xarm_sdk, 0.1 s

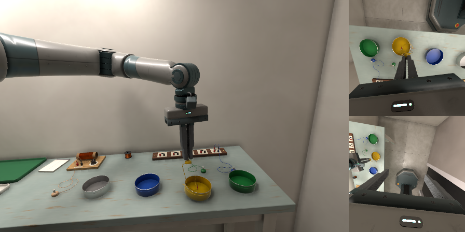R 596 89 504, 0 0 -100, 0 -100 0, 128. L 549 449 132, 0 1 -100, -98 -22 0, 7. Camera 500 -37 405, 2 96 -27, 100 -4 -6
right.set_servo_cartesian([596.2, 89.2, 504.3, 179.9, 0.1, 0.0])
right.set_gripper_position(850)
left.set_servo_cartesian([548.5, 449.0, 132.3, 180.0, 0.3, -77.2])
left.set_gripper_position(44)

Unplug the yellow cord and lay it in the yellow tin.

right.set_servo_cartesian([596.2, 89.1, 504.2, 179.9, 0.2, -0.1])
left.set_servo_cartesian([548.5, 449.8, 138.5, 179.9, 0.4, -77.9])
left.set_gripper_position(31)
